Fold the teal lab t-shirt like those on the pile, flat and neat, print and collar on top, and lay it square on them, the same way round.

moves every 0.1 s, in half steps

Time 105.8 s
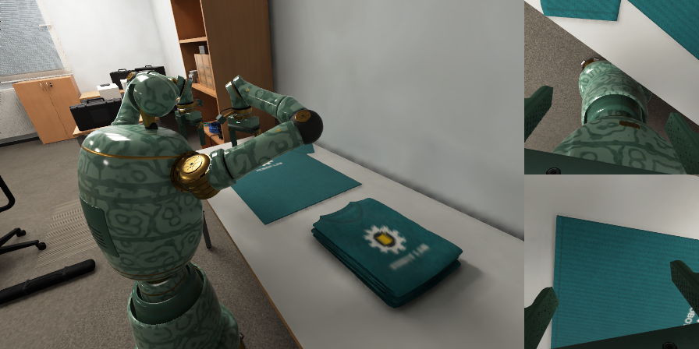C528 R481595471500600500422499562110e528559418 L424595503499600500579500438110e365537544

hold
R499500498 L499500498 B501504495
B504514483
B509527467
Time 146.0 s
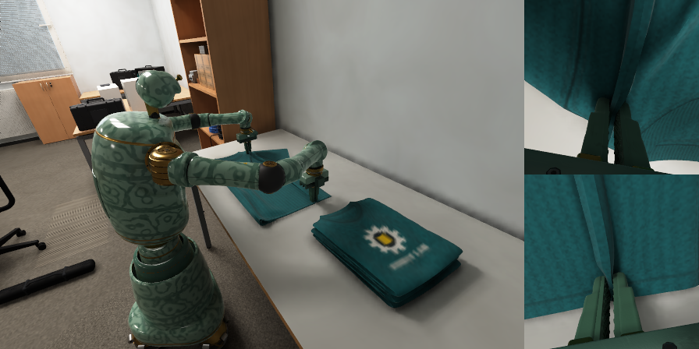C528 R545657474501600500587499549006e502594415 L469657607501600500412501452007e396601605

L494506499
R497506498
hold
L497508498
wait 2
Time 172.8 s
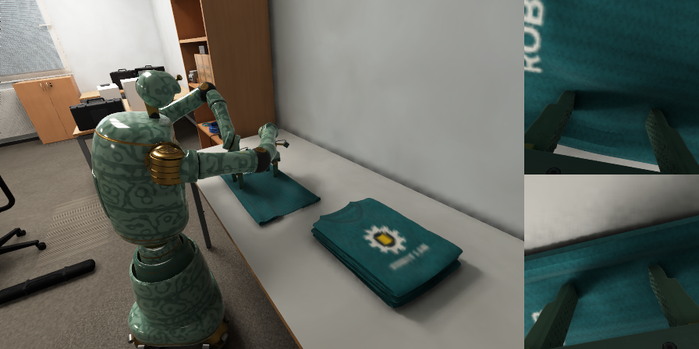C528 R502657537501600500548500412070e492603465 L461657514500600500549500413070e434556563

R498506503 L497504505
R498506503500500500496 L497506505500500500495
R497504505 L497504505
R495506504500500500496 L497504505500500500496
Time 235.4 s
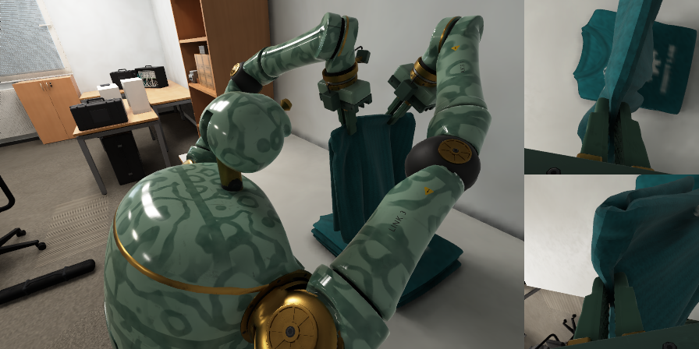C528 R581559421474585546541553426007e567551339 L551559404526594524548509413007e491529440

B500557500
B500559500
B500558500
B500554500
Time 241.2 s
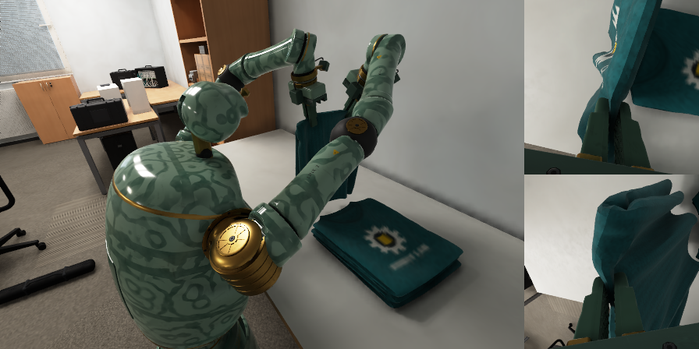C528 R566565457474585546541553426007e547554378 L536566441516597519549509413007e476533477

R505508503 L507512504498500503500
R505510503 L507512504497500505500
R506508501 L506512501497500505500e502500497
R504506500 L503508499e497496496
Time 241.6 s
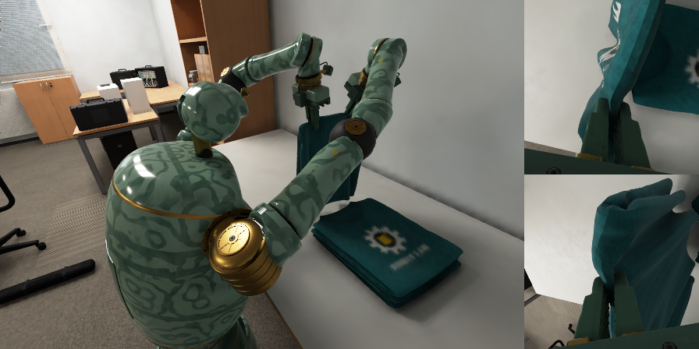C528 R567567458474585546541553426007e547555378 L538569442513598517548509413007e477534477

R502504501
hold
R500500500
hold
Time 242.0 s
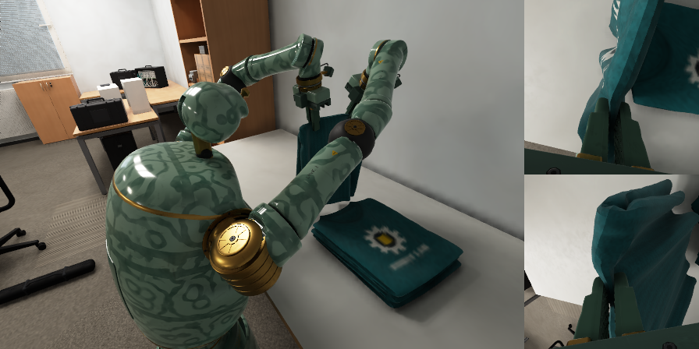C528 R568568458474585546541553426007e546555379 L538569442513598517548509413007e477534477

hold
hold
hold
hold
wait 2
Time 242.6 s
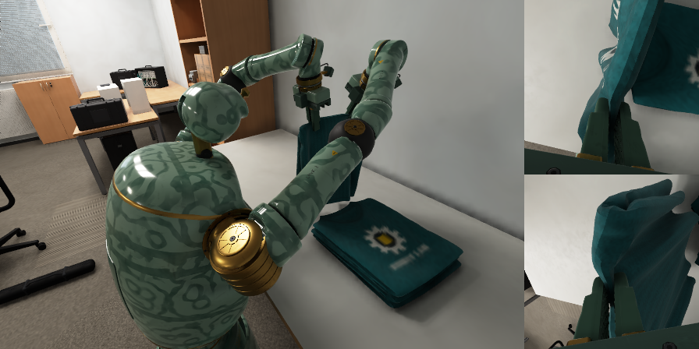C528 R568568458474585546541553426007e546555379 L538569442513598517548509413007e477534477

hold
hold
hold
hold
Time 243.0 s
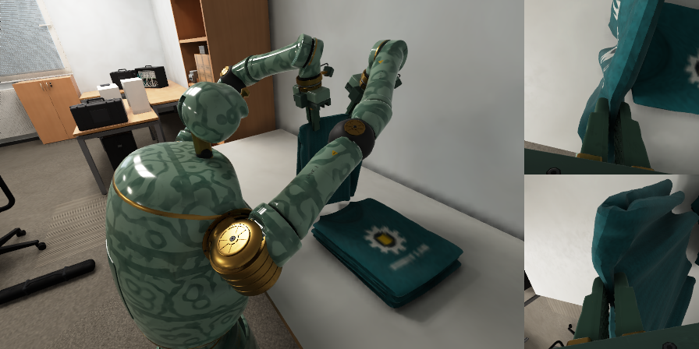C528 R568568458474585546541553426007e546555379 L538569442513598517548509413007e477534477

hold
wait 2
R500500496 L501498498e497496498
R502502492 L502500497498500499500e494490494
R506506485 L505504491497500501500
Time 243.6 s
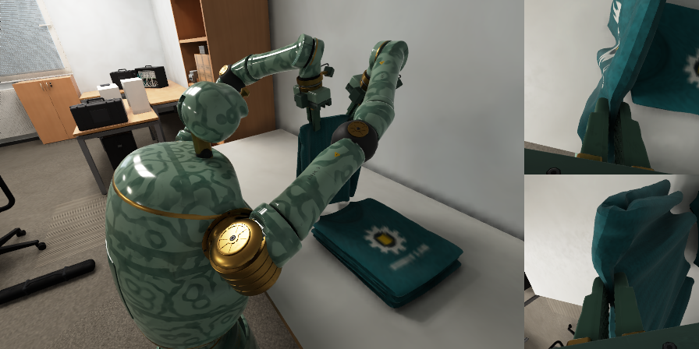C528 R568568458474585546541553426007e548556378 L538569441513598516548508413007e477533476

R508508482498500499500 L506508485
R510510478 L510512478499500502500
R512512475498500499500 L511514476
R513512473498500499500 L512516475499500502500
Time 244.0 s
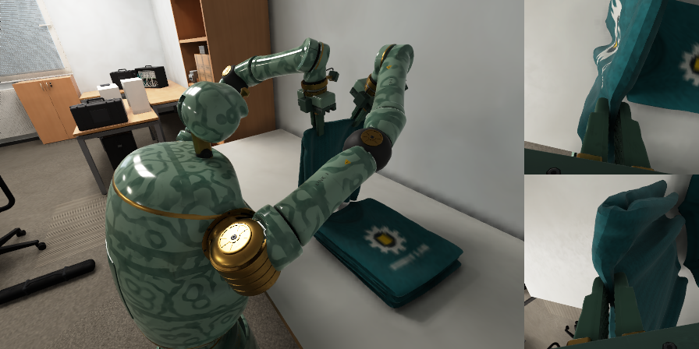C528 R571571453475586545541552425007e553558373 L541572437511598515548508413007e479533474

R513512473 L512516475
R510514474498500499500 L512514475499500502500
R510514474498500499500 L511514476
R512514475498500499500 L512516475
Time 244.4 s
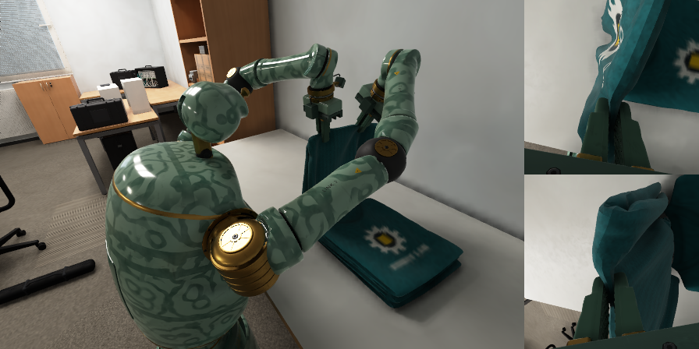C528 R574574447476586544542551424007e557562367 L544576432510598515548508413007e483534470

R512516475 L511516476
R512516475498500499500 L511516476499500502500
R512516475 L511514476
R509516475498500499500 L512516475
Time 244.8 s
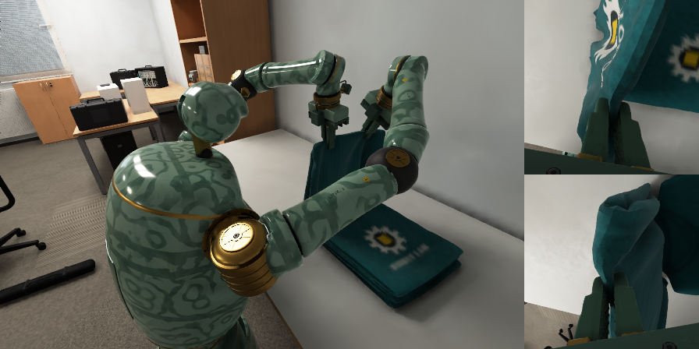C528 R577578442476587544542550424007e561565362 L546579427509599514548508413007e487536466

R509516475 L512516475
R512516475498500499500 L511516476
R511516476 L511516476
R511516476498498499500 L511518476
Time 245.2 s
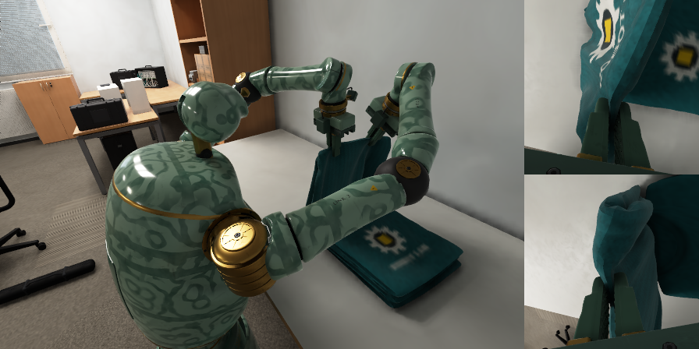C528 R579582438477587543542549424007e563568356 L549583422509599514548508413007e490538462

R511516476 L511516476
R511516476498500499500 L511516476
R511518476 L511516476499500502500
R512516475498500499500 L511518476
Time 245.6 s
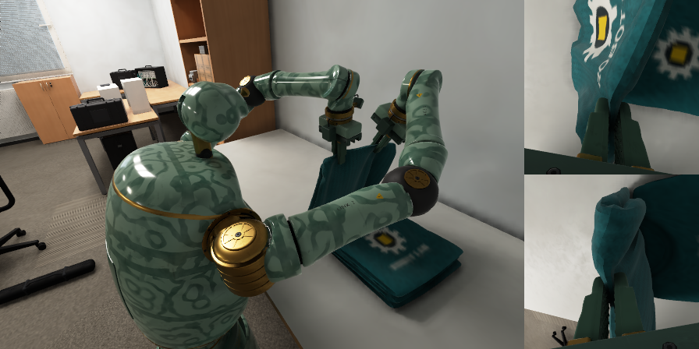C528 R582586433477588542543548423007e565570352 L552587417508599514548509413007e494540458

R512516475 L511516476
R509516475498500499500 L509516475
R509516475 L510516474
R511516476497500501500 L511516476
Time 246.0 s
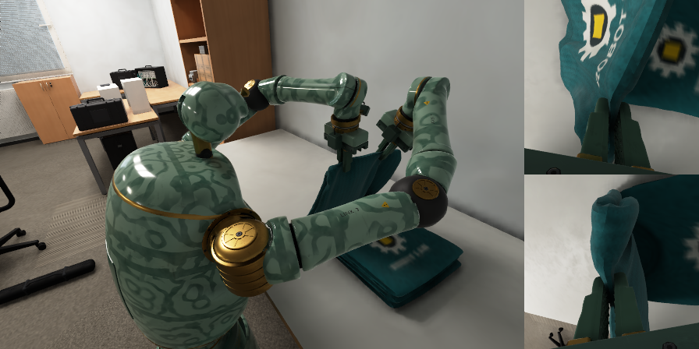C528 R585589428478588541543547423007e567573347 L554591412508599514548509413007e497543454

R512516475 L513516477498500499500
R511516476498500499500 L511516476
R511516476 L512516475
R512516475 L511516476499500502500
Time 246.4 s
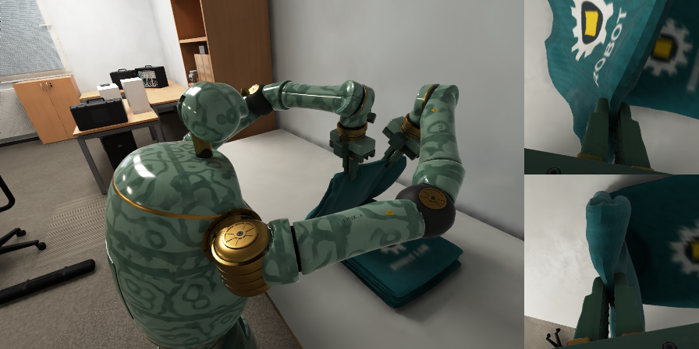C528 R587593423478589540543546422007e568575343 L557594408508599513548508413007e499545449

R511516476 L511516476
R510514478e503516486 L510516478e514522480
R508512482 L508512482e514524487
R505508487 L505508487e511516488
